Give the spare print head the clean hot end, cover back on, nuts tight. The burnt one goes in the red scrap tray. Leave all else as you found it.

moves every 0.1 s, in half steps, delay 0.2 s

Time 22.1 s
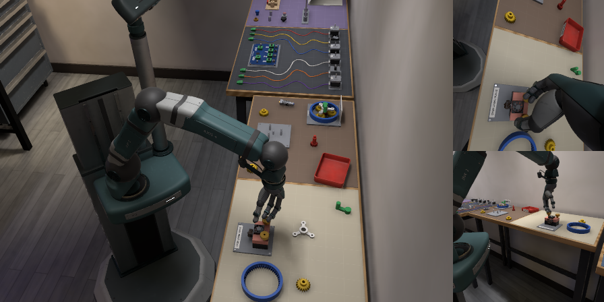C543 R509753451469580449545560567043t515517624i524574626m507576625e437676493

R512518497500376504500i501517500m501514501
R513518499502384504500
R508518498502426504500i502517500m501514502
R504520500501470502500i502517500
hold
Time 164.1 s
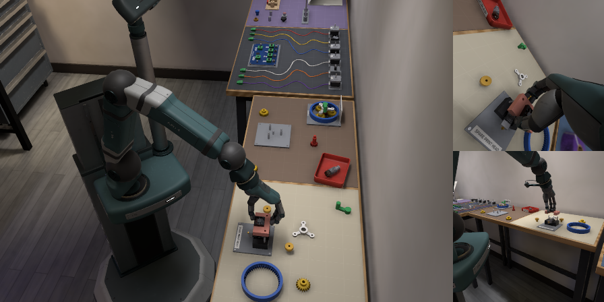C543 R509756453485597480598513485041t516519624i524575625m507574625e415667501

hold
R500500500
hold
hold
hold
R500504500
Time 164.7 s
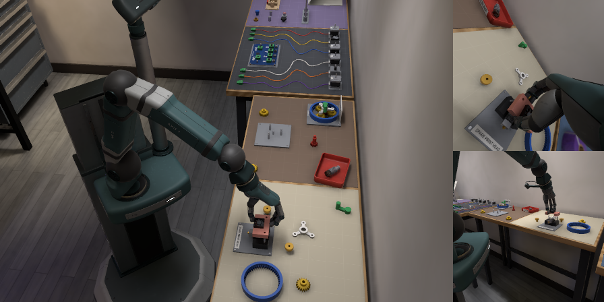C543 R509757452484597480598513485041t516519624i524575625m507574625e416667501

R498508501
R499508503499500498500
R499508503
R500508500
R500508500500502500500
R500506500
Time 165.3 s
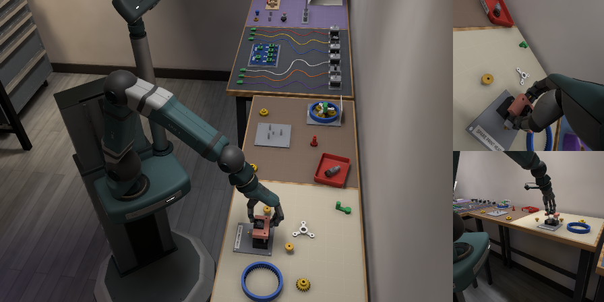C543 R508758453485597480598512485041t516519624i524575625m507574625e416667501

R500506500500500500500
hold
hold
R498500501
hold
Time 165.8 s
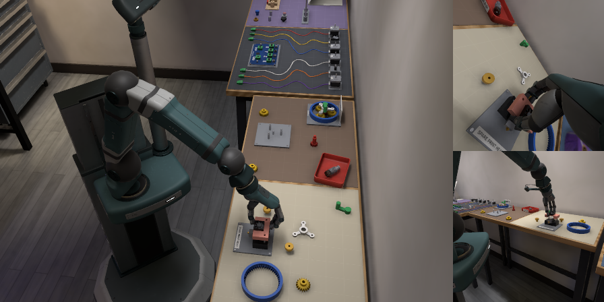C543 R509760453485597480598512485041t516519624i524575625m507574625e417668501

hold
hold
R500510500
R500518500
R500520500
R500514500
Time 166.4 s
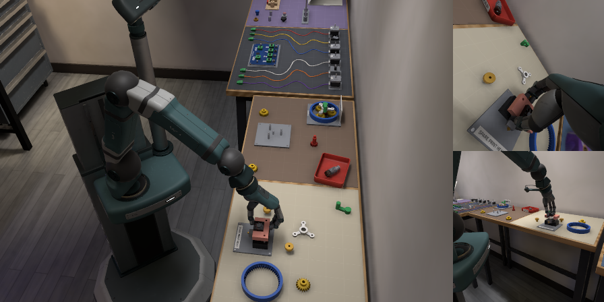C543 R509762453485597480598512485041t516519624i524575625m507574625e417668500

R500510500
R500508500
hold
R500502500
R500502500
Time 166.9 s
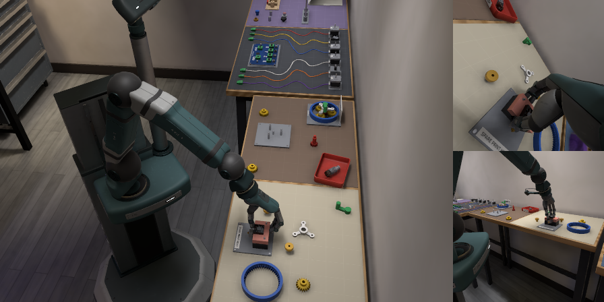C543 R509765453485597480598512485041t516519624i524575625m507574625e418668500

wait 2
Rt502512498i499494499m499494499
Rt501504500i500498500m500498500
Rt500499500i500501500m500501500
Rt500497500i500503500m500503500
Rt500495500i500505500m500505500
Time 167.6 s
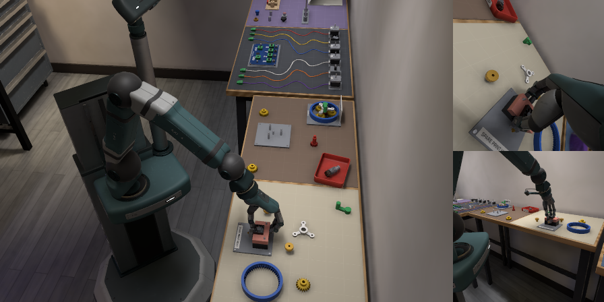C543 R509765453485597480598512485042t516518624i524576626m506575625e418668500

Rt499492500i500508500m500509500
Rt499495500i500505500m500506500
hold
hold
hold
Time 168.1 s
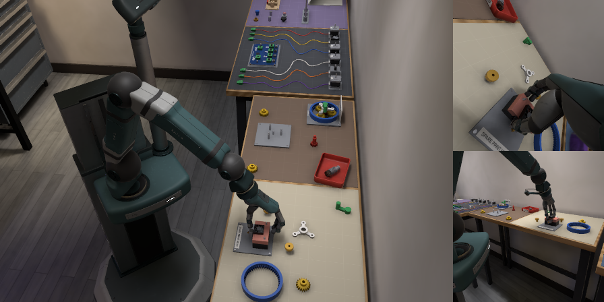C543 R509765453485597480598512485058t515511624i524583626m506583625e418668500

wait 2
R500488500t500507500i500495500m500495500
R500474500
R499464503i500495500m500495500
R501464508501502497500t500499500i500499500m500498500
R505474520505506496500t500504500i500498500m500498500
R508486532508508494500t500502500i500497500m500497500
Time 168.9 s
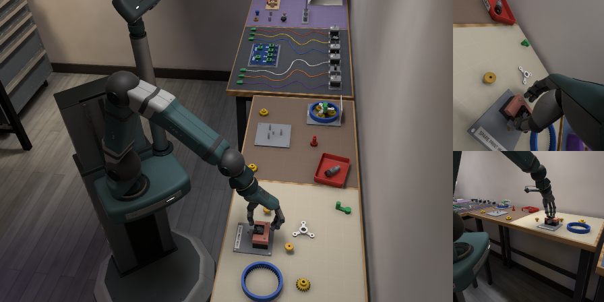C543 R509759453486597481598511485046t515516624i524578626m506578625e416667501

R511498548511512491500t500505500
R514506560514514487500t500499500i500499500m500499500
R515508563515516484500t500506499i500497499m500497499
R515508561516514486500t500499500i500499500m500499500
R511510552513512490500
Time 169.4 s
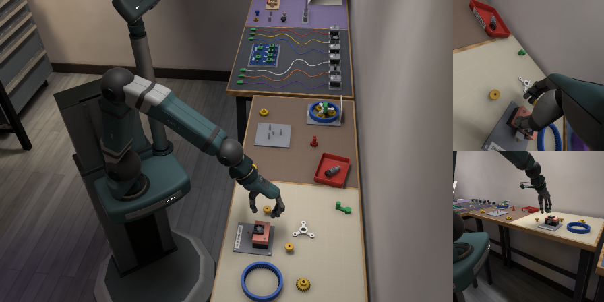C543 R512758465492599490597505476041t515519624i524575626m506575625e412666505

R509514540509508491500m500501500
R506518524506504495500m500501500
R503518512
R500514504
R499510503
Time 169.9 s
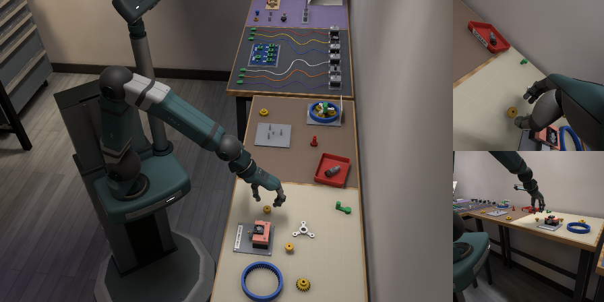C543 R514762475500600500595500468041t515519624i524575626m506575625e413666506

R500506500
hold
hold
R500500500
hold
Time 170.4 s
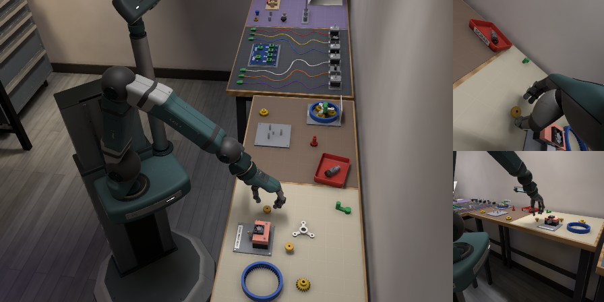C543 R514763475500600500595500468041t515519624i524575626m506575625e413667505

hold
R500508500
R500518500
R500528500
R500530500
R500526500
R500518500
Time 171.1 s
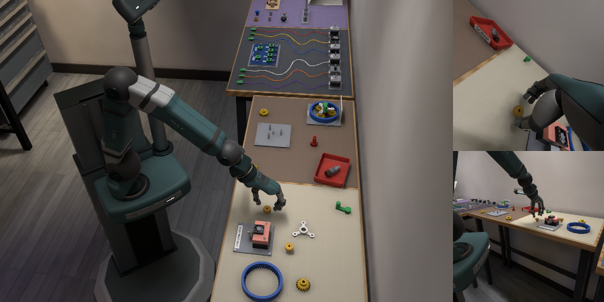C543 R514768475500600500595500468041t515519624i524575626m506575625e416667504

R500512500
hold
R500504500
hold
R500502500
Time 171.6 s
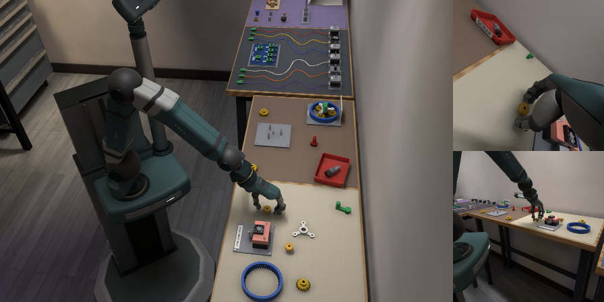C543 R514772475500600500595500468041t515519624i524575626m506575625e418668504

hold
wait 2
Rt500505500i500494500m500495500
hold
Ri500494500
Rt500504500i500494500m500495500
